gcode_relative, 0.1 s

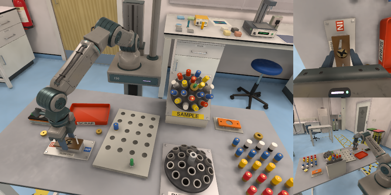R 710 -143 45, 0 0 -100, -100 4 0, 46. Camera 1119 184 653, -77 -4 -63, -9 99 5

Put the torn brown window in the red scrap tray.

G91 G1 X-0.1 Y0.1 Z6.6 A0.0 B0.0 C0.0 S41.0
